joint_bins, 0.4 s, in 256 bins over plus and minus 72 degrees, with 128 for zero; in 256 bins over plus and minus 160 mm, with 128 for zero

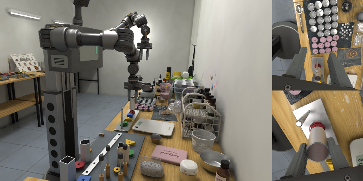R joints 93 -12 -112 93 -67 2 -72, 415 65 114, 0 0 -100, 100 -6 0, 37. L joints 146 49 -131 129 -73 29 -119, 400 350 371, 0 0 -100, 98 -18 0, 40. Torso joints 756. Base. Camera 803 -1037 461, -31 92 -24, 95 32 4

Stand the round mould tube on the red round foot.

126 128 127 126 129 127 127 0 128 128 128 128 128 128 128 92 128 128 128 128
